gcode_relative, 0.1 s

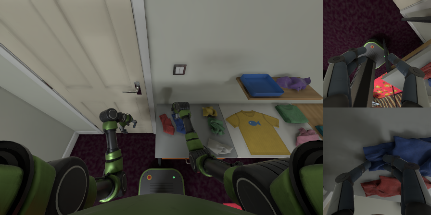R 605 -121 820, 0 0 -100, -93 -36 0, 27, tips 0 -23 146, 12 21 146, -12 21 146. L 436 236 907, -9 -1 -100, 57 -82 -4, 49, tips 0 34 145, 12 -32 146, -12 -32 146. Base. Head 0 55. Camera 105 0 1657, 57 0 -82, 0 -100 0

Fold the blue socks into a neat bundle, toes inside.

T1 G91 G1 X0.1 Y0.0 Z-0.5 A0.0 B0.0 C0.0 S18.8
T1 M100 (thumb) 0.0 2.6 0.0
T1 M100 (index) 0.0 -2.5 -0.5
T1 M100 (middle) 0.0 -2.2 -0.1
T2 G91 G1 X0.0 Y0.0 Z0.0 A0.0 B0.0 C0.0 S48.4
